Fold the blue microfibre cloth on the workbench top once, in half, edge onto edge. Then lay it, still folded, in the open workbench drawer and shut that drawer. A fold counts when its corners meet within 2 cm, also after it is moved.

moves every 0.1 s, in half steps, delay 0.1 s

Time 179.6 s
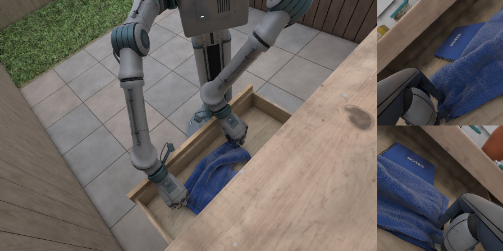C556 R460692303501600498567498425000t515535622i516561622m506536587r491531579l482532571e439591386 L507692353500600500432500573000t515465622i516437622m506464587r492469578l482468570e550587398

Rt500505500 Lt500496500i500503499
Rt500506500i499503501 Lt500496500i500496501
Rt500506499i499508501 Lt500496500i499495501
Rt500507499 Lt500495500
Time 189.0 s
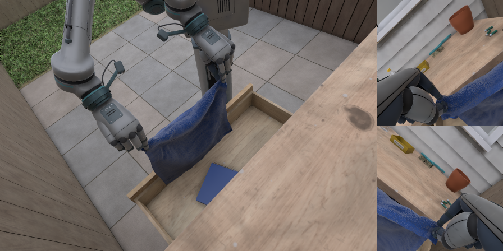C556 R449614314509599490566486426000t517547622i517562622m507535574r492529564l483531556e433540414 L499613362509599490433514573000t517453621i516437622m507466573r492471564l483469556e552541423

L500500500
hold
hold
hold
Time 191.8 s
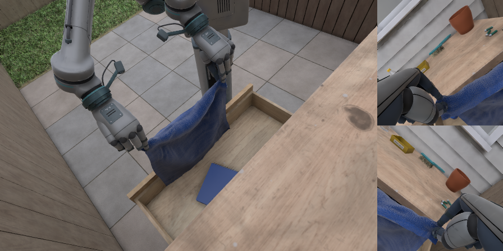C556 R449614314509599490566486426000t517547622i517562622m507535574r492529564l483531556e433540414 L499613362510599490433514573000t517453621i516437622m507466573r492471564l483469556e552541423

hold
hold
hold
hold
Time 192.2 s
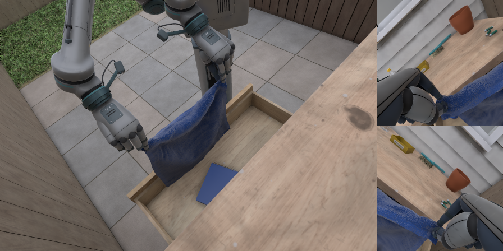C556 R449614314509599490566486426000t517547622i517562622m507535574r492529564l483531556e433540414 L499613362510599490433514573000t517453621i516437622m507466573r492471564l483469556e552541423

R500504500 L500504500
R499510498 L500510500
R503520497 L503520497
R507528491 L507528491
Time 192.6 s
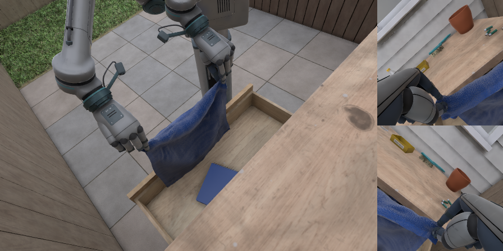C556 R449615314509599490566486426000t517547622i517562622m507535574r492529564l483531556e433540414 L499615362510599490433514573000t517453621i516437622m507466573r492471564l483469556e552541423

R521536477 L521536477
R535542463 L535542461
R547546450 L547548450498500501500
R552550444497500499500e530550448 L552552446497500499500
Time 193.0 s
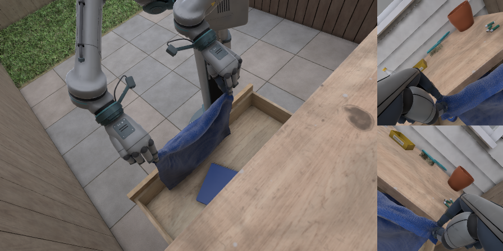C556 R455623308509599490566486426000t517547622i517562622m507535574r492529564l483531556e434545408 L504623356510599490433514573000t517453621i516437622m507466573r492471564l483469556e553545419

R549558447494500496500e522554451 L549558449497500497500
R544566453493500494500 L544566453493500494500e511540468
R539572455491500493500 L539572457491500493500e502542467
R538578458488500492500 L538578460491500493500
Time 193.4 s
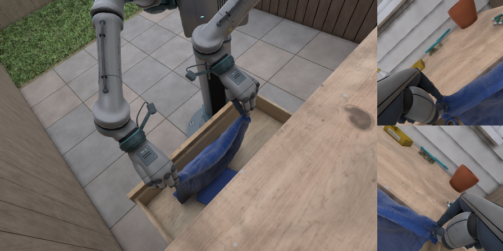C556 R465637297512598487566482427000t517547622i517562622m507535574r492529564l483531556e439557397 L515636345513598487433518572000t517452621i516437622m507466573r492471564l483469556e557552413

R535580461488500492500 L535580463490500491500
R528578468491500493500 L529578470490500491500
R516580481493500494500 L516578481493500494500
R502576495 L505576496
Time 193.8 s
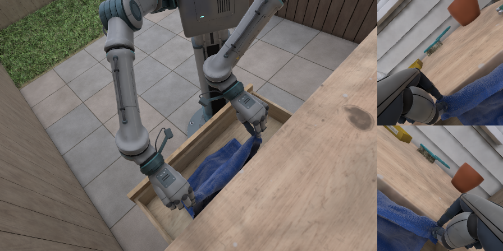C556 R472654289517597481565474428000t517547622i517562622m507535574r492529564l483531556e439573390 L522654337518596480434527571000t517452621i516437622m507466573r492471564l483469556e555562406

R491572510501500504500 L491574510503500503500
R482568520510500509500 L481568522511500511500
R475560529518500514500 L475558529517500517500
R472548532523500521500 L473548531521500522500
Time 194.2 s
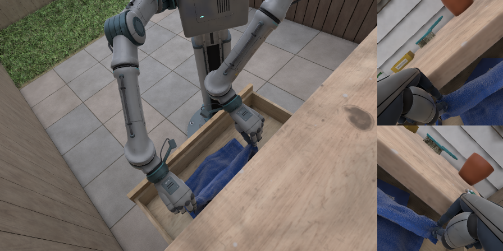C556 R470670292514598485565480427000t517547622i517562622m507535574r492529564l483531556e438583387 L519669340514598485433520572000t517452621i516437622m507466573r492471564l483469556e553571402

R472538532524500523500 L472540532524500523500
R475528529520500520500 L473530530520500520500
R479518523516500515500 L478518521516500515500
R484510515511500511500 L486510514511500511500
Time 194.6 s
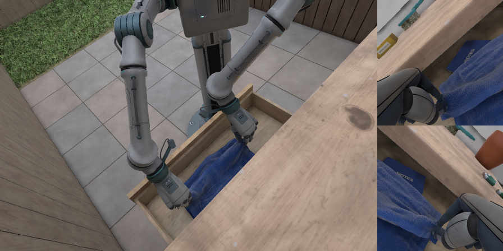C556 R463678299499600501567502426000t517547622i517562622m507535574r492529564l483531556e444584386 L513677347499600501432498573000t517452621i516437622m507466573r492471564l483469556e557577400

R492504507505502507500 L494506507
R499502503
hold
hold
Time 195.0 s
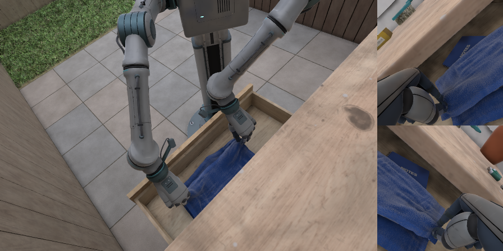C556 R462679300495600505566507425000t517547622i517562622m507535574r492529564l483531556e446583386 L511678349495600505432493573000t517452621i516437622m507466573r492471564l483469556e559579400

hold
hold
R494500507503498503500 L498500505503500503500
R488502513507500506500 L491502510507500506500
R483506522510500509500e513492501 L485506516510500509500
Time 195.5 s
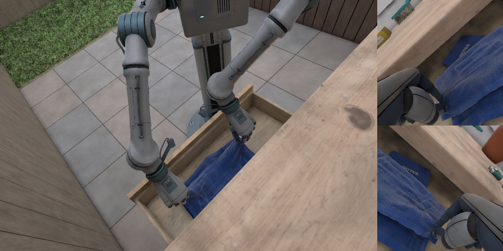C556 R461679301494600506567509426000t517547622i517562622m507535574r492529564l483531556e447583386 L511678349494600506432491573000t517452621i516437622m507466573r492471564l483469556e559579400

R478510527512500510500e515494501 L482510520512500510500
R483520522509500507500e508504499 L487520516510500509500
R489530511506500504500 L493528509
R496534501499500498500 L498532501499500498500
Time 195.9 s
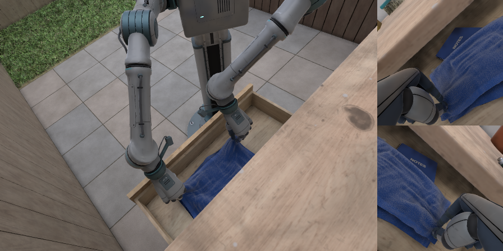C556 R457682306488598513565518427000t517547622i517562622m507535574r492529564l483531556e449582386 L507682353487598513433482572000t517452621i516437622m507466573r492471564l483469556e561581400

R503534497493500494500 L503534497493502494500
R506530493490500491500 L506530493490500491500
R508524493488500490500 L508524493489500489500
R506516493490500491500 L506516493490500491500
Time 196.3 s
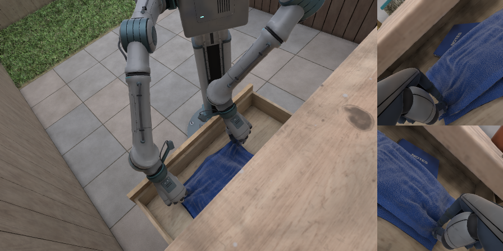C556 R458689305493599509566511426000t517547622i517562622m507535574r492529564l483531556e446587386 L508688352492599508432489573000t517452621i516437622m507466573r492471564l483469556e558585399

R502510495493500494500 L504510494492500495500
hold
hold
hold
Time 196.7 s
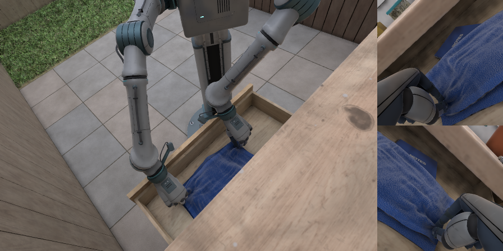C556 R458691304496600504566506425000t517547622i517562622m507535574r492529564l483531556e443589386 L509690351496600504432495573000t517452621i516437622m507466573r492471564l483469556e555586398

hold
R499500503503500501500 L497498503503500501500
R498498505504500505500 L493496505506500504500
R496498506 L493500505
R496502506 L495504504
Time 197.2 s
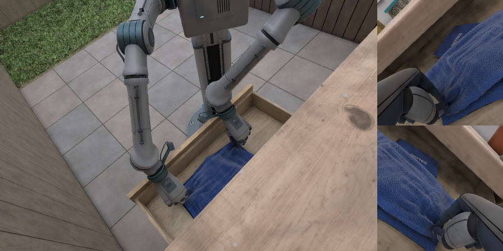C556 R458691305494600506566508426000t517547622i517562622m507535574r492529564l483531556e444589386 L508690352494600506432492573000t517452621i516437622m507466573r492471564l483469556e555586398

R497504503502500499500
hold
hold
hold
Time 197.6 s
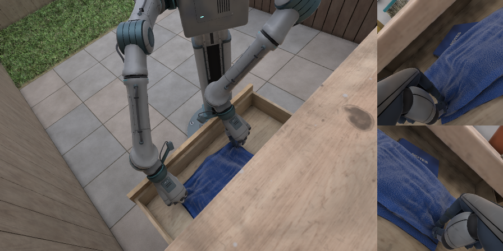C556 R457691305494600507566509426000t517547622i517562622m507535574r492529564l483531556e444589386 L508690352494600506432491573000t517452621i516437622m507466573r492471564l483469556e555587398

Rt501518490i502481494m500499499r499500500l500500502 Lt501485492i502514496m500501499r499500500l500500502
Rt499499498i500495499m500499505r499500504l500501504 Lt499503498i500502499m500501505r499500504l501500506
Rt499478501i499511501m500499509r499501511l500501511 Lt498524502i499489501m500501509r499499509l500500508
Rt499475501i499518501m500501508r500501508l500500509 Lt499527502i499484501m500499508r500499507l500500508
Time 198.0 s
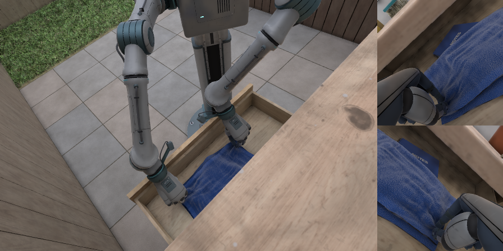C556 R457691305494600507566509426000t516544622i516561622m506534576r492529567l483532559e444589386 L508690352494600506432491573000t517455621i516437622m506466575r492471567l483469559e555587398

Rt499471500i499519501 L500498500t498528501i499484501m500499505l499499509
R500498500497500499500t499484499i499510500m500501503r500501503l500500502 L500498500499500498500t500515499i500492500m500499503r500499503
Rt500493499m500501503r500501503l500501502 Lt500506499m500499503r500499503l500499505
Ri500500499l500501502 Lm500499503r499499503
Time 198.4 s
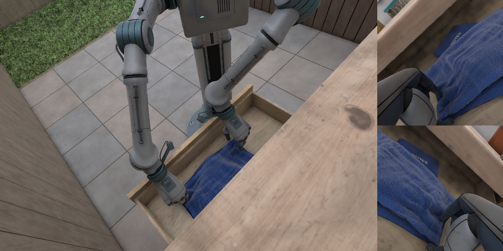C556 R457691306495600506566508426026t515516622i515579623m506536583r492530575l482531566e444588386 L508690352495600506432492573025t515484622i515421623m507465582r492470575l482469568e555586398

Rm500501502r500501502l500501504 Lm500499503r499499503
Rm500500502 Lm500499503
Lr500500501
L498500501498500501500
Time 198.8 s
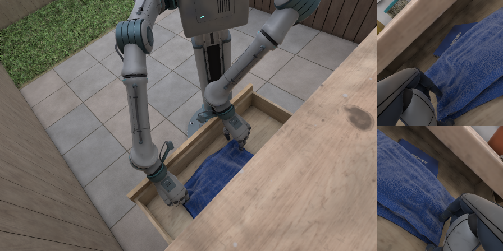C556 R457691305495600506566508426026t515516622i515579622m506536586r492532578l482532570e443588386 L508690352495600506432492573026t515484622i515421623m507464586r491468578l482468570e555586398

hold
L500498500499500498500
hold
R500500500499500498500
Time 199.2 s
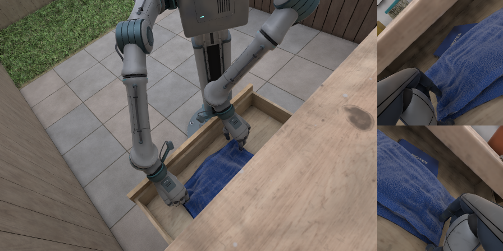C556 R457691305495600506566508426026t515516622i515579622m506536587r492532578l482532570e443588386 L508690352495600505432493573026t515484622i515421623m507464587r491469579l482468570e554586398

hold
R500500500500500500500
R500498500
R500492500 L502492499
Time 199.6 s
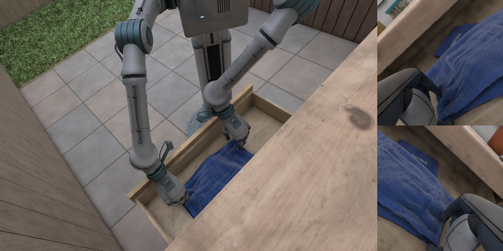C556 R457691305495600505566507426026t515516622i515579622m506536587r492532578l482532570e443588386 L508690352496600505432493573026t515484622i515421623m507464587r491469579l482468570e554586398

R500482500 L502484499
R500470500 L499472498
R502464499 L499464498
R502468499 L502466499
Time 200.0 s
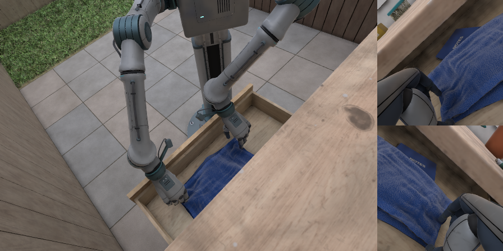C556 R457686305495600505566507426026t515516622i515579622m506536587r492532578l482532570e443585386 L508685352495600505432493573026t515484622i515421623m507464587r491469579l482468570e555584399

R500478500 L502478499
R499488498
L500498500
hold
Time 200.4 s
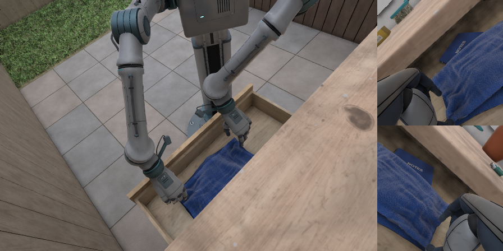C556 R458682305495600505567507426026t515516622i515579622m506536587r492532578l482532570e443581387 L508681352495600505432493573026t515484622i515421623m507464587r491469579l482468570e556580399

hold
R500490500t500504501i500493501 L501488502t500496500i500505500
R498474501 L501474502
R495452504497500499500t500503500 L500454504i500505500
R493434505497500497500t499503499i500491499e497448516 L500436506i500505500
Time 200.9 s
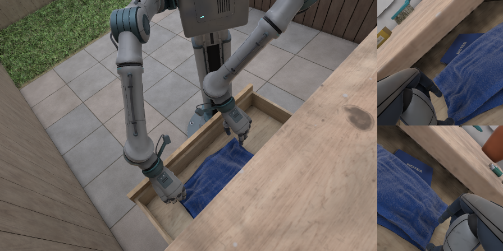C556 R457680305495600505567507426021t516519622i515574623m506536587r492532578l482532570e443579387 L508679352496600505432493573022t515481622i515424623m507464587r491469579l482468570e557578400

R493428505t499504499i500491499 L501428508i500505500
R494432502499500498500 L501430508t500497500
R496448501t500503500i500498500 L500446504t500496500
R494466502499500498500t500503500 L501466502
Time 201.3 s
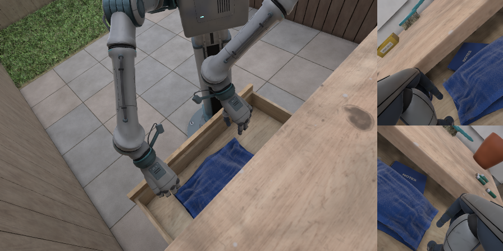C556 R456665306497600503567504426012t515523622i515564622m506536587r492532578l482532570e442568391 L509664354496600505432493573018t515479622i515430623m507464587r491469579l482468570e560569403

Rt500504500i500499500 L500486500i500503500r500500499
R499496498t500504500i500497499 L500496500t500494499i501508499m500501497r500501497l501500498
Rt500504500i501495499 Lt500498500i500502500m499500500r500500499l500499500
R500500500t500504501i500498500 Lt499500500i499497500l500499501
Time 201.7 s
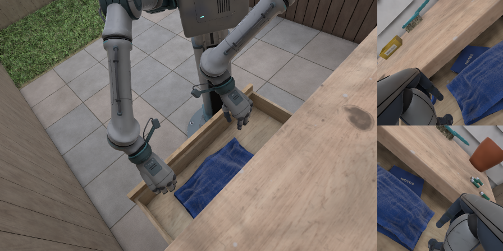C556 R456660306498600503567503426008t515526622i516563622m506536587r492532578l482532570e442565392 L509660354496600505432493573012t516475622i516433623m507464586r491469578l482468570e561566405

Rt500504501i500503501 Lr500500501
Rt500504500i499503500
Rt500506500i500497500
Rt500506500i500499500 Li500499500
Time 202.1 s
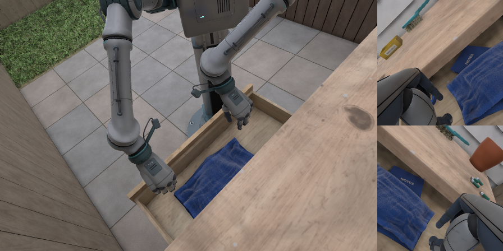C556 R456660306498600503567504426003t515531622i516563622m506536587r492532578l482532570e442565392 L509660354496600505432493573013t515475622i515431623m506464587r491469578l482467570e561566405

Rt500505500i500501501
Ri501497500
Rt500503498i500497499
Rt501507497i501492498m500499497r500499496l500499498
